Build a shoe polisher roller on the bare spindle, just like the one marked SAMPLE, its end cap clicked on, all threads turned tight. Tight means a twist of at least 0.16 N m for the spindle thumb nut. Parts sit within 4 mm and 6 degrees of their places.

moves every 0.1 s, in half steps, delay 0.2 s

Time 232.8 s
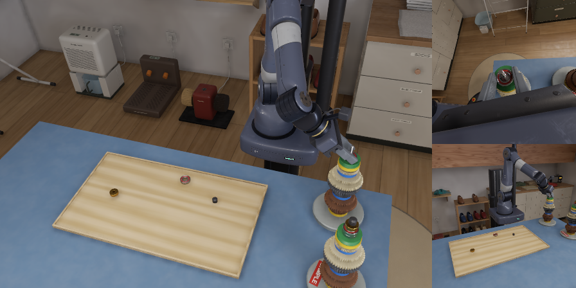C543 R582694441571571495492500400034e541614519

hold
R500506502500500502513
hold
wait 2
R482494503
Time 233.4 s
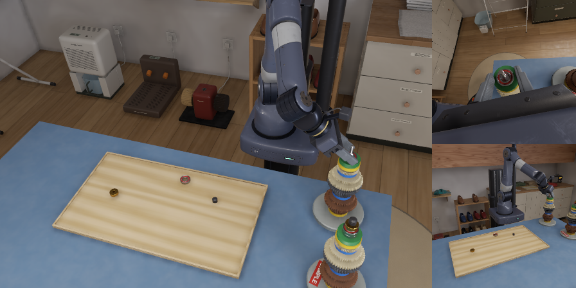C543 R582694441570571495492500400046e541614519

R452470506
R423454510
R401458516
R390488524500502500504
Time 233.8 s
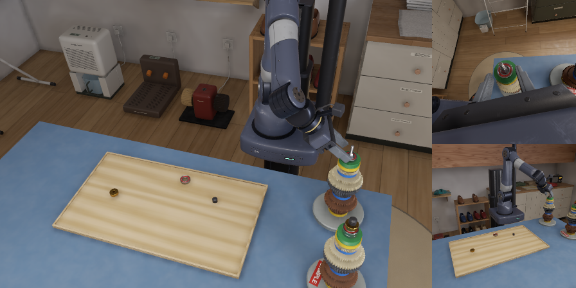C543 R575689442570571495492500400047e540614521

R388526530
R391554536
R391562538500502502500
R389562538
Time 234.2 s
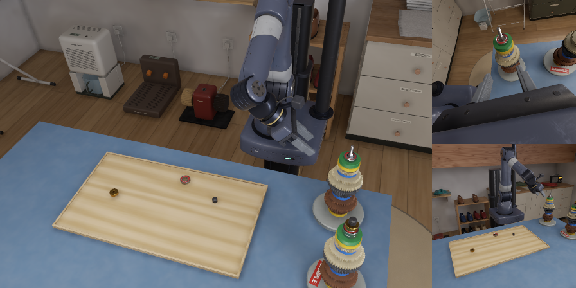C543 R552689447571571493491500400051e537613524

R391562538502502502500
R391562536502502502500
R391562536500502502500
R391562538500502502500
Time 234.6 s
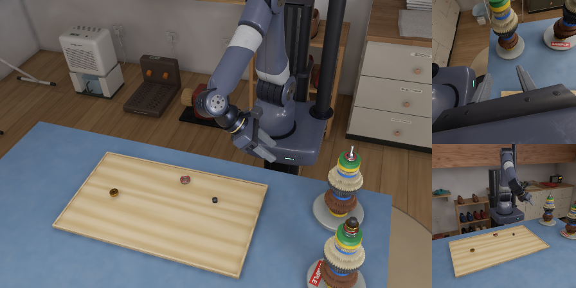C543 R529702455570571492489500401051e529615518

R393562537500502502500
R391562538500502500500
R391560536500502502500
R389562538502502502500
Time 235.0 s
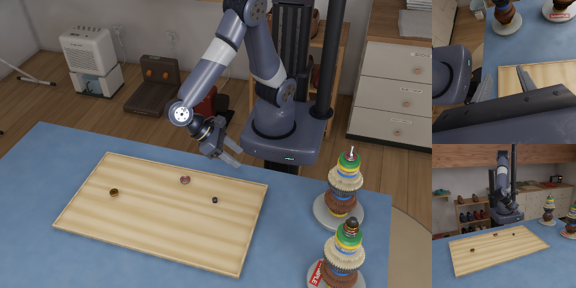C543 R505715463570571491487500401051e515620512

R391562538502502502500
R393562535500502502500
R391562536500502502500
R400556534500502502500
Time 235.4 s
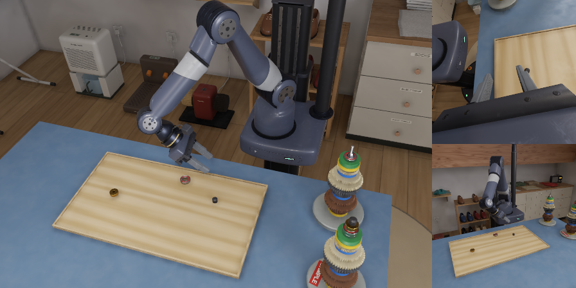C543 R481728471570571490485500401051e496629509

R422544528500502502500
R451530519500502502500
R479514508
hold
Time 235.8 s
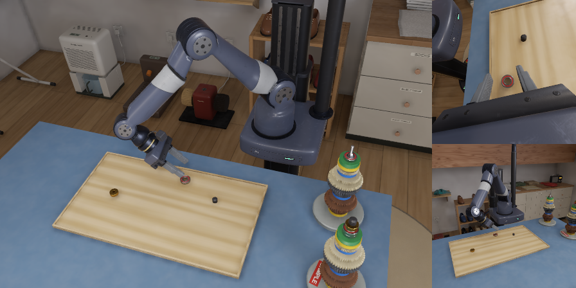C543 R462738477570571488484500401051e480641509

hold
hold
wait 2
R504502501
hold
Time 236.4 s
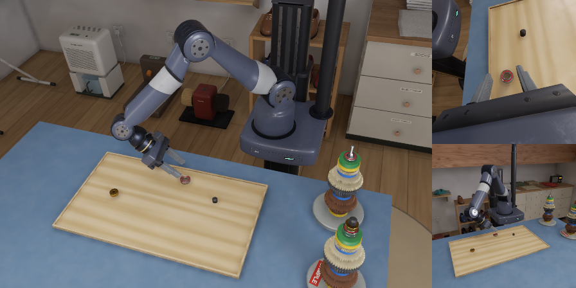C543 R461739478569571488483500401051e478643510

hold
hold
R510524498500500498494
R520546496
R518552497
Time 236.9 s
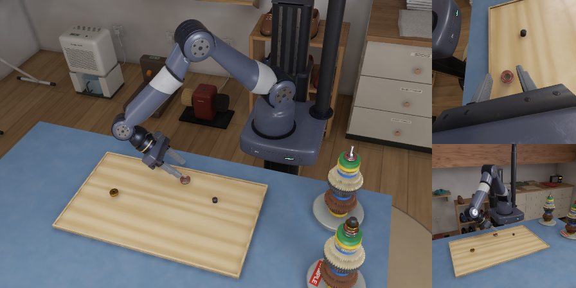C543 R461739478569571488483500401051e479642510

R508546501
R502534502
R500522500
R500512500
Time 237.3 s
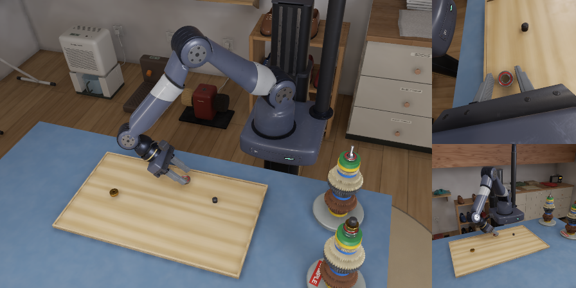C543 R464749477570570489484500401045e476647507

hold
hold
R502506500498500502460
R502506500498500502460
R500506500500500500460
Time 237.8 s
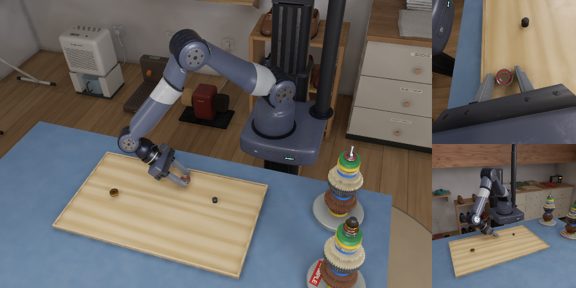C543 R464751477570570488483500401045e474648507

R500506498500500500464
hold
hold
R502486498
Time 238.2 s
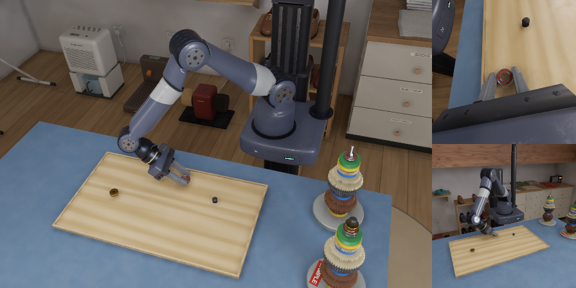C543 R464751477571570489484500401034e474648507

R504452497
R523424494
R554416484
R581422475
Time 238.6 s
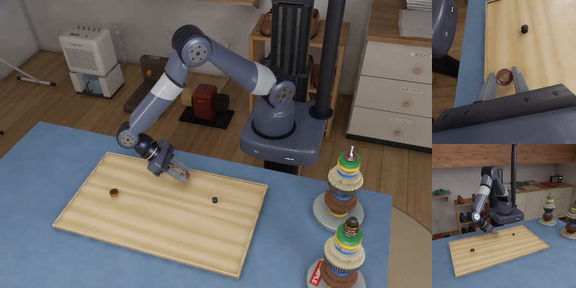C543 R464744477570571488483500401034e477645508

R594434469
R600440468
R600442468
R600440468
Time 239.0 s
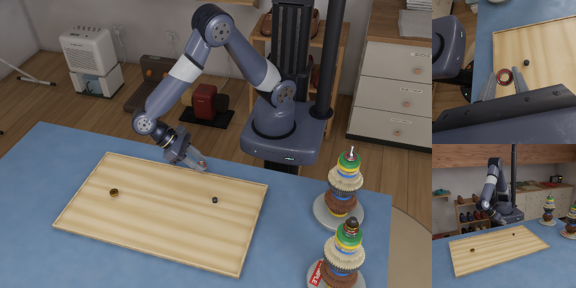C543 R482728471570571489484500401034e492631509

R600440468
R600442468
R600442468
R598442468
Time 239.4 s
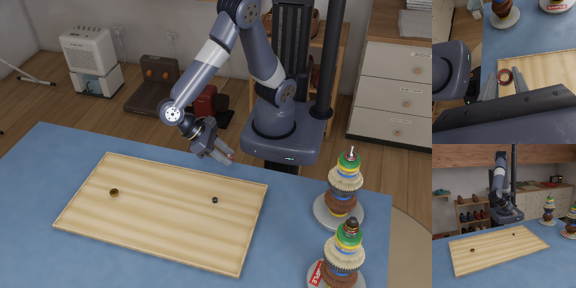C543 R504714464570571489484500401034e511621512

R600440468
R600440468498500498500
R598440468
R598440466
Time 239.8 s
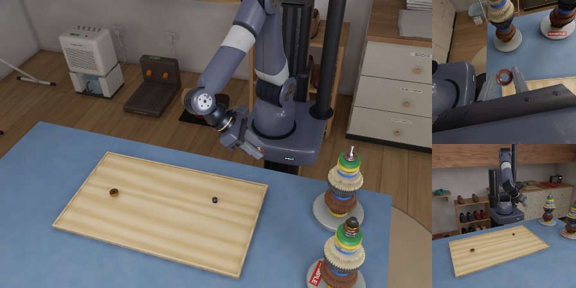C543 R526701457569571489484500401034e527615519

R600440466
R600440466
R598440466
R586446470
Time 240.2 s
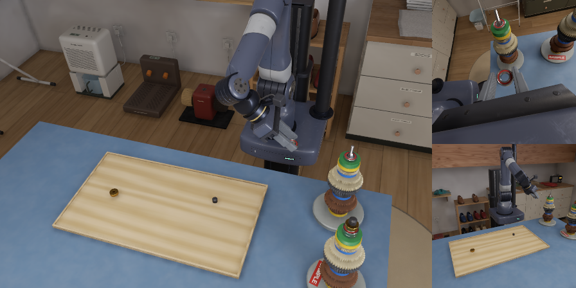C543 R547688449569571489484500401034e536613526

R569458478
R544472484
R519488493
R504498497
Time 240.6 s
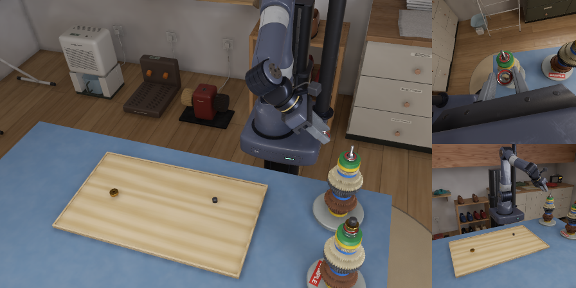C543 R565678444569571489484500401034e540613530

hold
hold
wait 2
R496502501
hold
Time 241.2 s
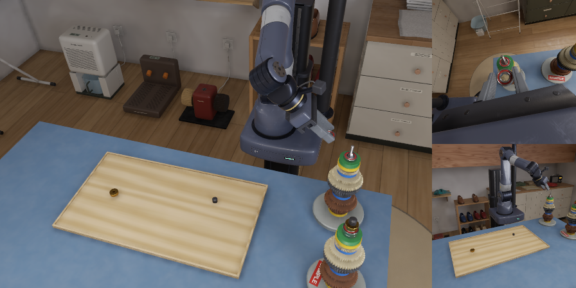C543 R566677443570571488484500401034e540613530

hold
hold
R530504499
R562506493
R572514491
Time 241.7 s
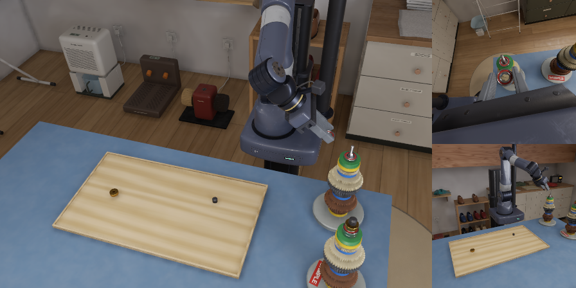C543 R566677443570571488484500401034e540613530

R564524493
R542538495
R518548497
R502552500
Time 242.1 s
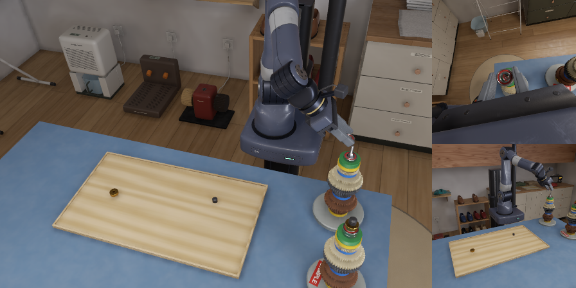C543 R580680441569571489484500401034e541613529

R498546502
R498534500
R498520500
R498510502
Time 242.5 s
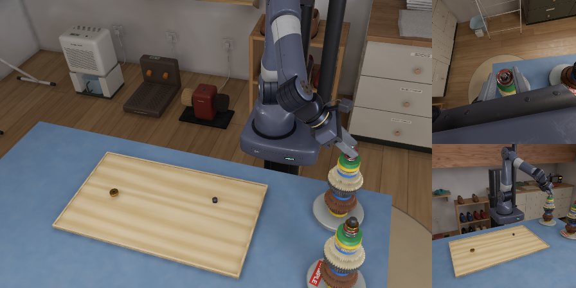C543 R582690441570571488484500401034e541613524

hold
hold
R500506502500500500513
hold
hold
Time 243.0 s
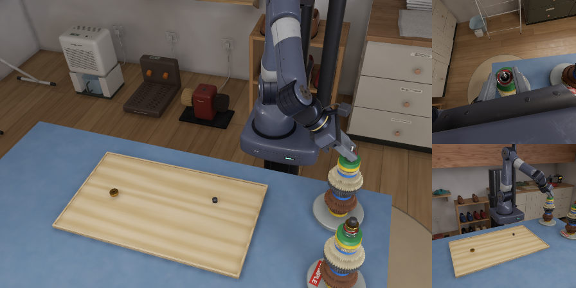C543 R582692441570570488484500401034e541613523

hold
R482488503
R455466508
R425454513500496502500
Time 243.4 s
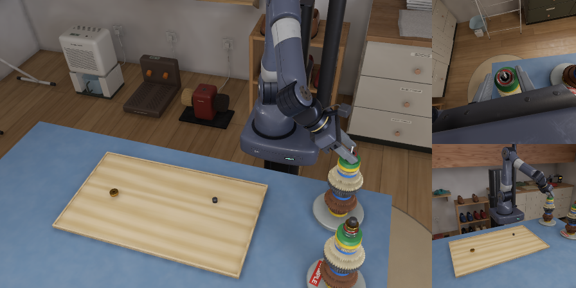C543 R582692441570570488484500401047e541613523

R405456517501490506500
R393478517502476512504
R385514516501460518500
R384540512500452522500
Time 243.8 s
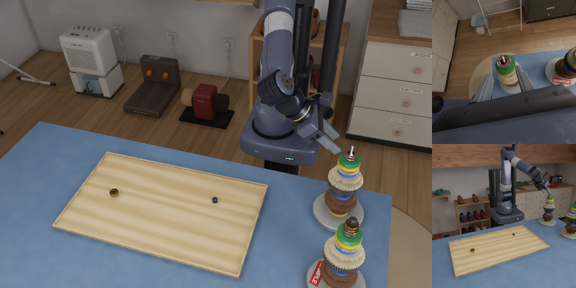C543 R568683443569572491487500401047e539613527

R385546514498448523500
R385546516496448523500
R383548517494448523500
R383548517492448524500
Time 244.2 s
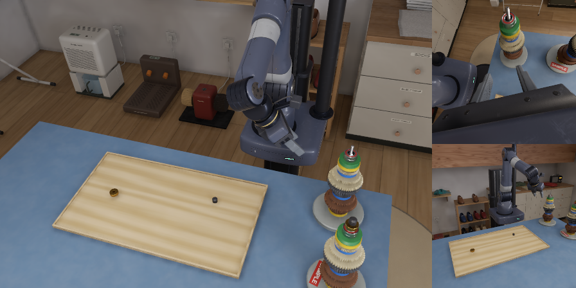C543 R543689446558581511520499402051e534615516

R383546517490448522500
R381546517485446521500
R383546517485446519500
R385546514485448519500
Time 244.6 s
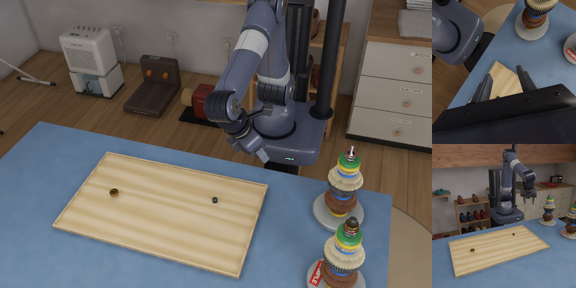C543 R518698450537590524556499417051e529617509

R385546514483448517500
R383546517480448516500
R383546517478448512500
R385546516479448510500
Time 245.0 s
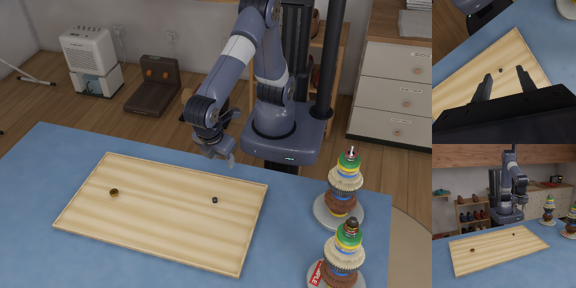C543 R493708453516596523583499445051e523619507

R383546517479446508500
R383544515481448507500
R383544515485448505500
R385546514488448502500
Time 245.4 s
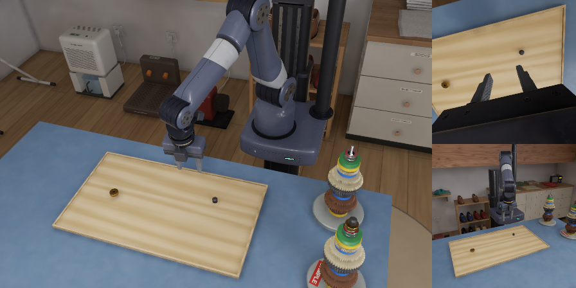C543 R468717457504599511598498481051e515621507

R385546516492448501500
R383546517494448501500
R383546515496448501500
R383546515498448502500
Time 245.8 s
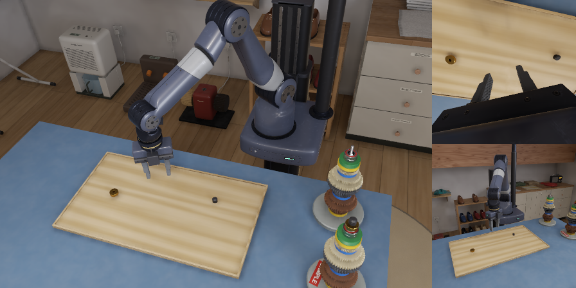C543 R443727460501600502598499520051e501628505

R383546515500446502500
R395542515500452502500
R417536513500462502500
R446524507498474502500
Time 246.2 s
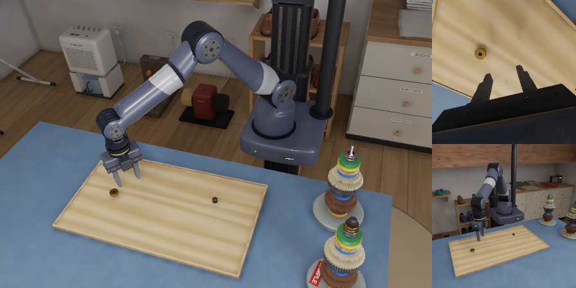C543 R417736463501600501583499556051e483642502

R476512502
R496502503500498502500
hold
hold
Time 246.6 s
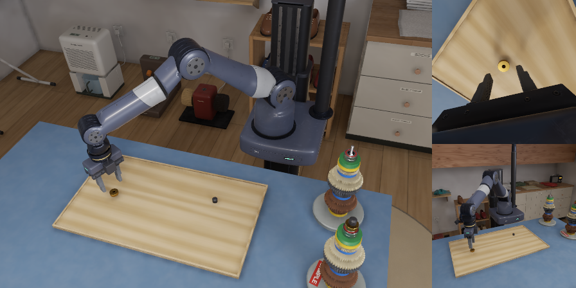C543 R405741465501600500570500571051e474652501

hold
hold
R504500499
hold
R502500502
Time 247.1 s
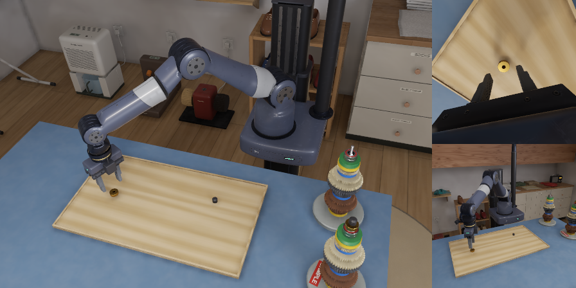C543 R405741465500600501570500571051e474652501

hold
hold
R500524500498500500488
R498546500
R500554502
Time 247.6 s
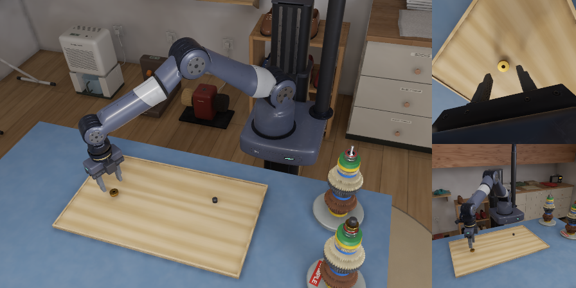C543 R405741465500600500570500571051e474651501

R500544502
R500532500
R500520500
hold
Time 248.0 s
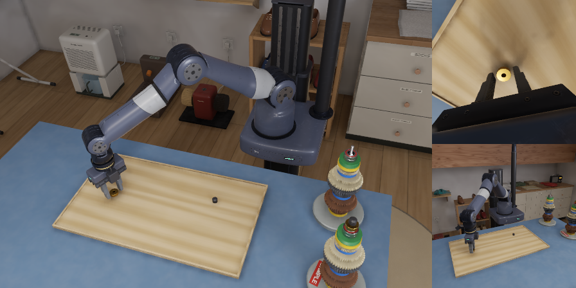C543 R405752465500600500570500571039e472656500

R502506502
hold
hold
R502506502500500500462
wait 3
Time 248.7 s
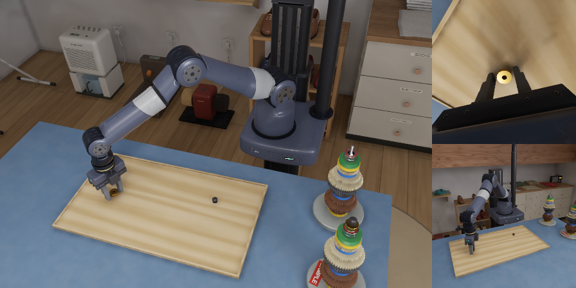C543 R404753465500600500570500571037e471657500

hold
hold
R502484500
R506446499
R528418497500490500500
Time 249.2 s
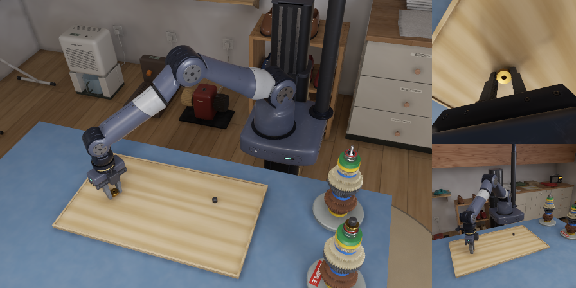C543 R405753465500600500570500571028e471657500

R566418494500472500500
R596428491500462500500
R610438489500456500500
R616444490500454500500
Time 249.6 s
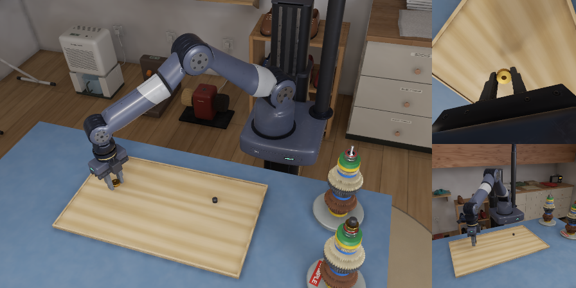C543 R411739464500600500563500578028e479646502

R616446490502454500500
R616446490502454498500
R614446488500454498500
R614446488500454498500
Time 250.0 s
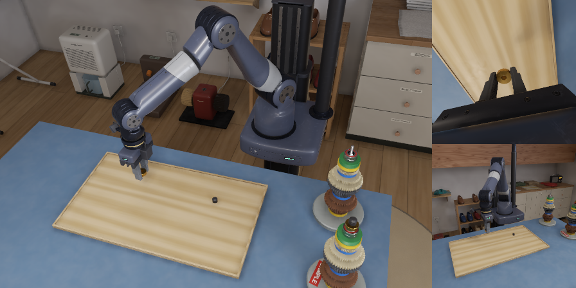C543 R436725462499600500533501594028e498629506

R616446490500454498500
R618446489502454500500
R616446488502454500500
R616448488500452498500
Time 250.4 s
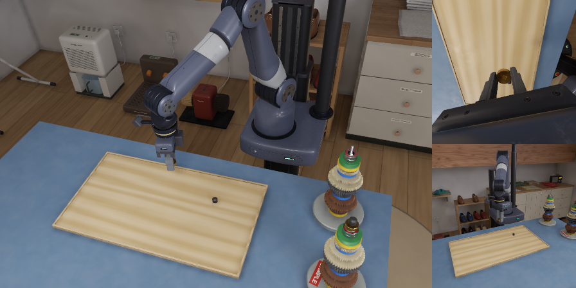C543 R460713459500600499499501600028e516619512

R616452488500452498500
R618458489500452498500
R622462487500452498500
R622466487500450498500
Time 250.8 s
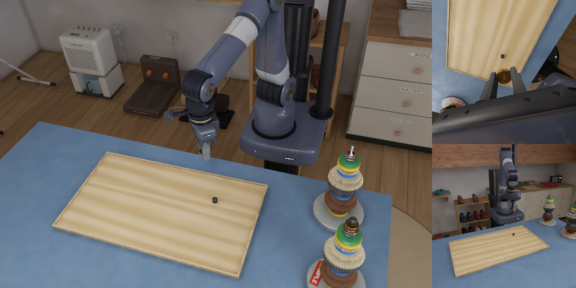C543 R486702456499600500464500593028e531614522

R622470487502450498500
R626472488502450498500
R625474486500450498500
R623476486500450498500
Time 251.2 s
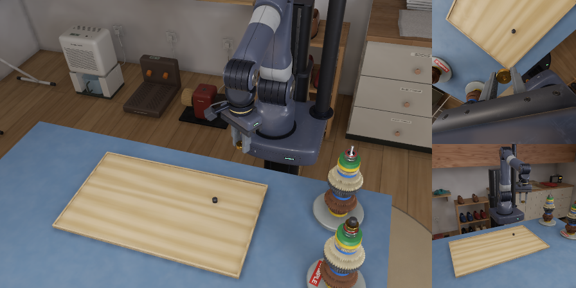C543 R512694453500600500433500574028e539613530

R623476486500450498500
R623476486500450498500
R623476486502450498500
R623476486502450498500
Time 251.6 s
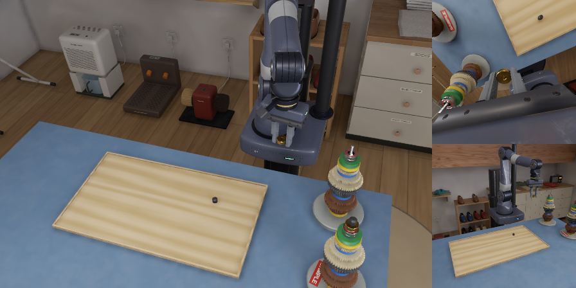C543 R539688450499600500410500543028e541612533

R625476486500450498500
R616478488500454498500
R590484490500462498500
R560490493500474498500
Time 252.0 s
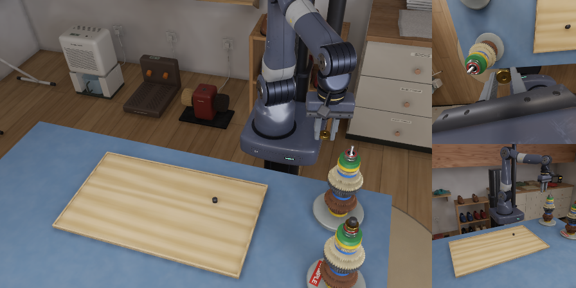C543 R566682447500600500400500507028e543613528

R526496497
hold
hold
hold
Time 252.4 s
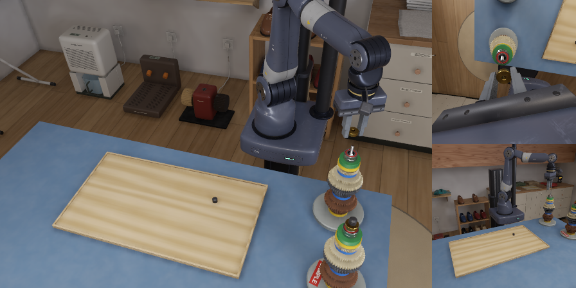C543 R580679446500600500401500487028e546613523

hold
R498502498
R496502499
hold
hold
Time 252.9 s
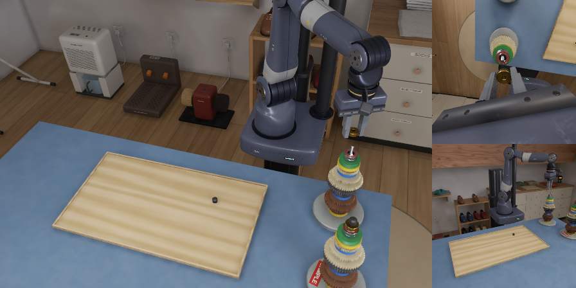C543 R580680445500600500401500487028e546613523

hold
R500508486
R501516473500500502500
R500522478
R498522490
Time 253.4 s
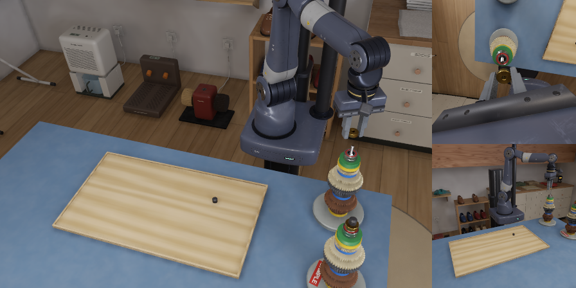C543 R580680444500600500401500487028e547614522

R498512498
hold
R498502502
hold
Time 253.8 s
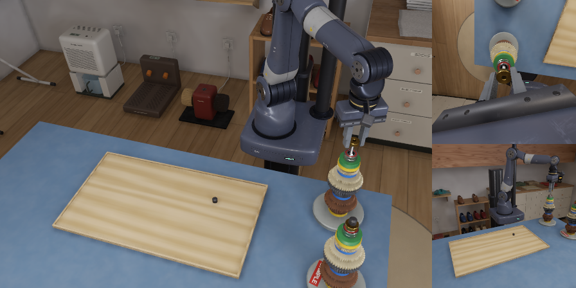C543 R580684441499600500401500487028e548614518

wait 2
R498508500
R498512500
R498510502
R498504502
hold
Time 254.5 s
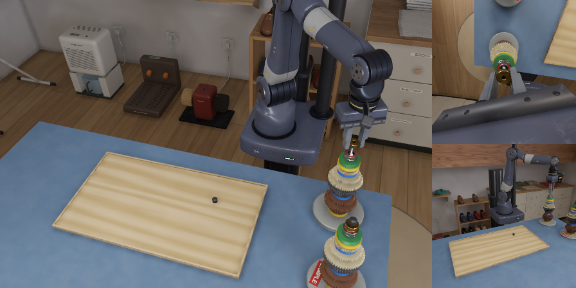C543 R580685441499600500401499487028e548614518

hold
R498514500500500498500
R498526500
R498526502
R498518502
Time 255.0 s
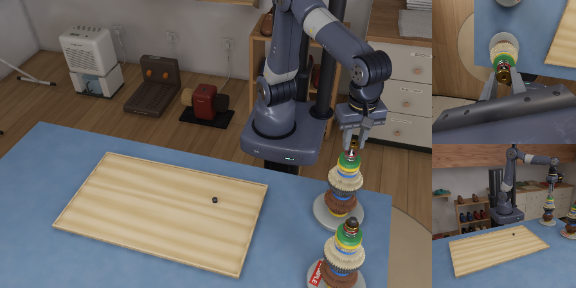C543 R580687441500600500401500487028e548614518

hold
R498506500
hold
hold
R498506500500548500500
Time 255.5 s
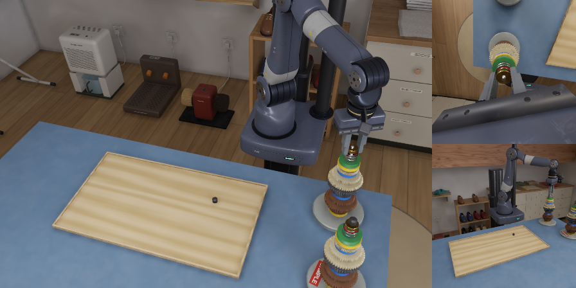C543 R580690441500600500401500487028e548615518

R498506500500598498500
R498506500500616498500
R498506500500618498500
R498506500500616498500
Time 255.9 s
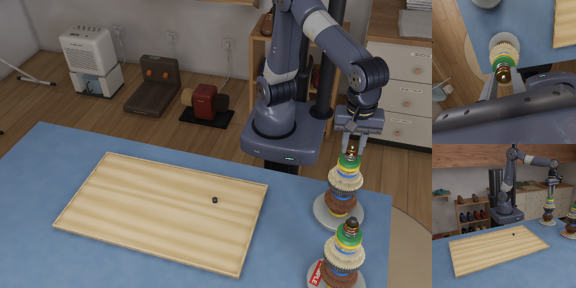C543 R580690441500600500406500534028e548615518

R498506500500618498500
R498506500500618498500
R498506500500616498500
R498506500500618498500
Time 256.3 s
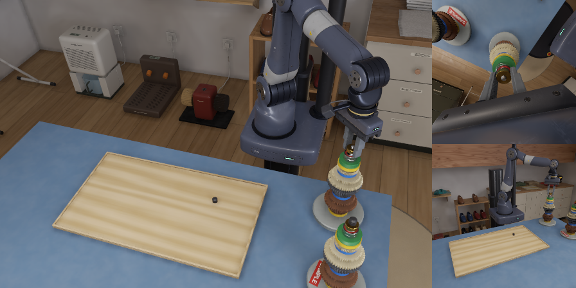C543 R580690441500600499466500594028e548615518

R498506500500620498500
R498506500500618498500
R498506500500618498500
R498506500500618498500
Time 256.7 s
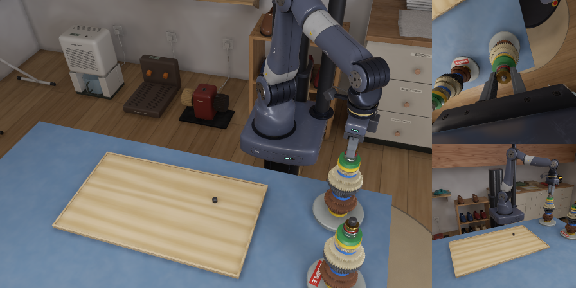C543 R580690441499600500551500586028e548615518

R498506500500618498500
R498506500502618498500
R498506500502620498500
R498506500500618500500
